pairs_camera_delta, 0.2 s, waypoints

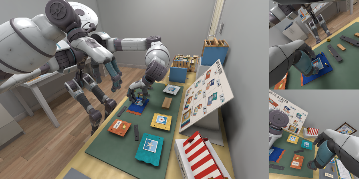R -107 -28 465, 7 84 53, 80 27 -53, 79, tips 21 8 153, 30 108 155, 6 108 155. L 26 66 768, 7 85 53, 90 17 -40, 39, tips 21 -29 153, 30 -89 154, 6 -87 155. Camera 506, -7 -84 -53

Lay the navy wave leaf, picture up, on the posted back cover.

R: position x=+0 y=+0 z=+0 thumb thumb_x=+0 thumb_y=+0 thumb_z=+0 index index_x=+0 index_y=+0 index_z=+0 middle middle_x=+0 middle_y=+0 middle_z=+0 | L: position x=+0 y=+1 z=+1 rotation rx=+0.0 ry=+0.0 rz=+0.1 grip=+23 thumb thumb_x=+0 thumb_y=+15 thumb_z=-1 index index_x=+0 index_y=-10 index_z=+0 middle middle_x=+0 middle_y=-11 middle_z=+0
